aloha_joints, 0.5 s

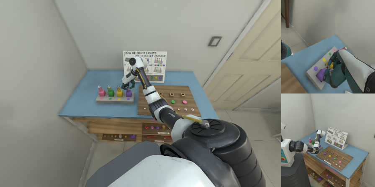R joints 39 15 84 52 -109 -60, 536 -229 151, -1 1 -100, 26 97 0, 6, tips 18 31 107, 18 61 108, 6 44 65, -10 42 57, -22 41 52. Torso joints 440. Base. Head -32 49. Camera 60 -45 680, 56 -34 -76, -52 -85 0
[0.677, 0.259, 1.458, 0.910, -1.896, -1.042, 0.06, 0.018, 0.031, 0.107, 0.018, 0.061, 0.108, 0.006, 0.044, 0.065, -0.010, 0.042, 0.057, -0.022, 0.041, 0.052, 0.440, 0.000, 0.000, 0.000, -0.551, 0.854]

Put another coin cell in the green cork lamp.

[0.923, 0.006, 1.131, 0.570, -1.694, -0.909, 0.00, 0.018, 0.035, 0.105, 0.018, 0.057, 0.107, 0.006, 0.044, 0.065, -0.011, 0.042, 0.057, -0.021, 0.041, 0.052, 0.440, 0.000, 0.000, 0.000, -0.550, 0.854]
